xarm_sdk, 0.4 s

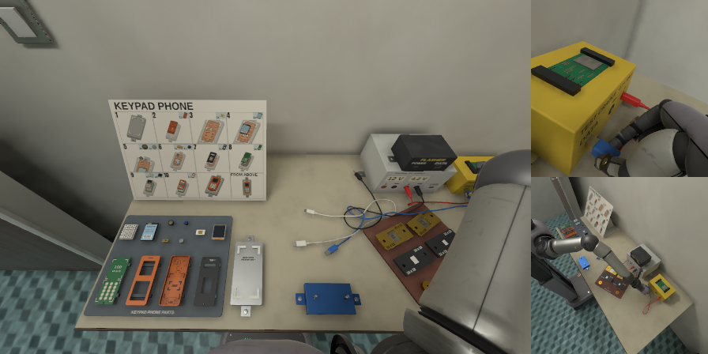R 477 -632 36, 52 3 -85, 1 -100 -2, 2, tips 15 29 104, 13 50 105, 5 37 53, -9 36 47. Base. Camera 124 -2 587, 61 0 -79, 0 -100 0
arm.set_servo_cartesian([477.5, -632.0, 35.9, -178.3, -31.4, -0.1])
arm.set_gripper_position(22)
arm.move_thumb(15.4, 28.9, 104.0)
arm.move_index(13.2, 49.8, 104.5)
arm.move_middle(5.3, 37.4, 52.6)
arm.move_ring(-9.1, 36.1, 47.2)
base.move(0.0, 0.0, 0.0)

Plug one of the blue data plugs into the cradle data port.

arm.set_servo_cartesian([483.5, -631.7, 35.3, -178.3, -31.4, 0.0])
arm.set_gripper_position(0)
arm.move_thumb(19.9, 59.9, 87.7)
arm.move_index(20.0, 20.5, 87.9)
arm.move_middle(5.3, 37.5, 52.6)
arm.move_ring(-9.1, 36.2, 47.2)
